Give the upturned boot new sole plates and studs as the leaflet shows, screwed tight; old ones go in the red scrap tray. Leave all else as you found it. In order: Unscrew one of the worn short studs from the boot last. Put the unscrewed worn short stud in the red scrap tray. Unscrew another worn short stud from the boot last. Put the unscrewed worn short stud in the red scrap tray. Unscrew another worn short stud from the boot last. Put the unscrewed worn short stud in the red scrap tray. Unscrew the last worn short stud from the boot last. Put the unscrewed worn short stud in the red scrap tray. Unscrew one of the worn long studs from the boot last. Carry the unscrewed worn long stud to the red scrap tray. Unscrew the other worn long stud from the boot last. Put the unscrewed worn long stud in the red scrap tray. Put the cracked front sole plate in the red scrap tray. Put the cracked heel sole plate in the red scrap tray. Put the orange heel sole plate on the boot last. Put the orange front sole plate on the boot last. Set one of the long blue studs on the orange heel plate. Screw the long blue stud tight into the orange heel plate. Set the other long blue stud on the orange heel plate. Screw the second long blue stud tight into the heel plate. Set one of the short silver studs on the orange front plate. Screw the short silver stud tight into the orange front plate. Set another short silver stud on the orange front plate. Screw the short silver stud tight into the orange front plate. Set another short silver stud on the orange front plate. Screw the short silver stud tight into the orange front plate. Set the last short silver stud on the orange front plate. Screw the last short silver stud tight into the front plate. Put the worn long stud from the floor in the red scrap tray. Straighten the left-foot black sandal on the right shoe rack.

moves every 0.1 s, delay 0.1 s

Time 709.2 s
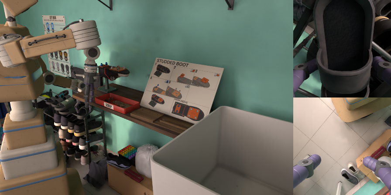C520 R435600500488599494502506600060t500461646i500538647e448519454 L380687669500600510400500502069t500548646i500463647e337601617

hold
L499497499501501500500t500484499i500521496
L499496499501503500500i500521496
L499496499500507500500t500484499
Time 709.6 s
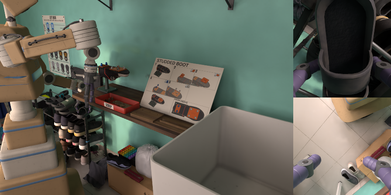C520 R435600500488599494502506600060t500461646i500538647e448519454 L379687668500599511400500503063t500545646i500465646e337601617

L498496499500510500500
L498497499500513500500
L498498498500515500500
L498498498500517500500
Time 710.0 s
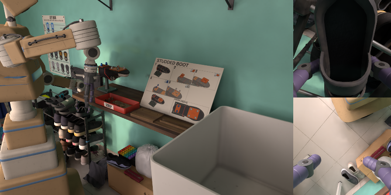C520 R435600500488599494502506600060t500461646i500538647e448519454 L379687668501599510401500516060t500544646i500467646e335602617

L498498498500519499500
L497498498500519499500
L497497498500518500500
L498497498500517500500
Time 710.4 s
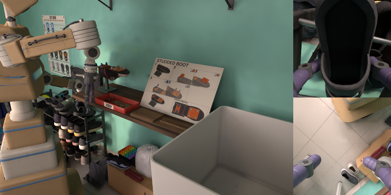C520 R435600500488599494502506600060t500461646i500538647e448519454 L378687668504599509409500542058t500542646i500468646e332602617

L498499498500516500500
L498500498500514500500t500485498i500521495
L498499499500511500500
L499499499500508499500
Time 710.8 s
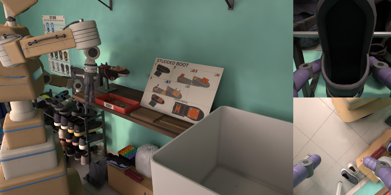C520 R435600500488599494502506600060t500461646i500538647e448519454 L378687667506599508422500562056t500542646i500469646e330601619

L499499499500504499500
L499498499500502500500
hold
hold
